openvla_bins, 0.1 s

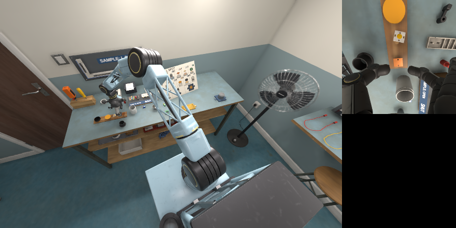R -452 -27 1033, 0 61 79, -16 -78 60, 41, tips 0 -33 158, 30 125 157, 0 31 160, -30 124 157. Base. Camera 858, 0 -62 -79

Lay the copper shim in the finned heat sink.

129 131 132 128 126 126 69 128 128 128 128 128 128 128 128 128 128 128 128 128 128 128
